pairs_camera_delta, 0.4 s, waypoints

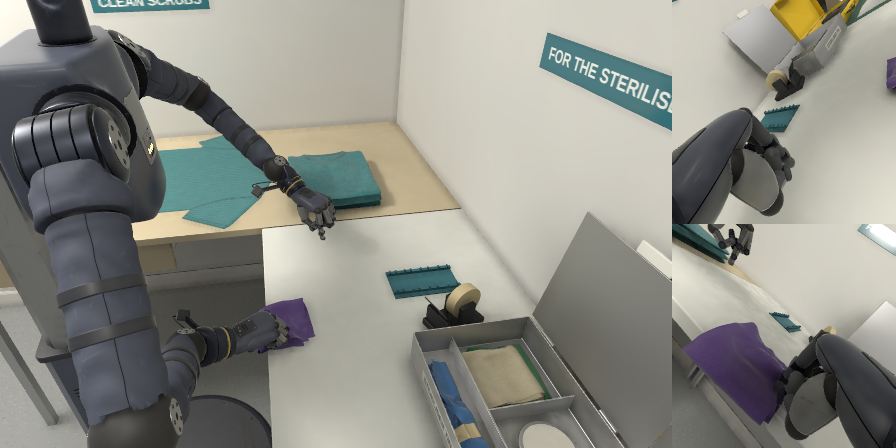R -126 252 964, 41 55 73, 70 -70 14, 0, tips 21 44 80, 17 48 124, 6 44 75, -10 40 66, -23 39 60. L -37 31 1193, 30 90 32, -72 0 69, 0, tips 21 -44 80, 17 -48 125, 6 -44 74, -10 -40 66, -22 -39 60. Base. Camera 1611, -1 -83 -56

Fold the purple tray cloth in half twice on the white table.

R: position x=-7 y=+0 z=+2 rotation rx=+0.0 ry=+2.1 rz=+1.4 thumb thumb_x=+0 thumb_y=-1 thumb_z=+0 index index_x=+0 index_y=-2 index_z=-1 middle middle_x=+0 middle_y=+0 middle_z=+1 ring ring_x=+0 ring_y=+0 ring_z=+0 little little_x=+0 little_y=+0 little_z=+0 | L: position x=+0 y=+0 z=+0 thumb thumb_x=+0 thumb_y=+0 thumb_z=+0 index index_x=-1 index_y=-1 index_z=+1 middle middle_x=+0 middle_y=+0 middle_z=+0 ring ring_x=+0 ring_y=+0 ring_z=+0 little little_x=+0 little_y=+0 little_z=+0 | base forward=+0 left=+0 turn_left=+0.0
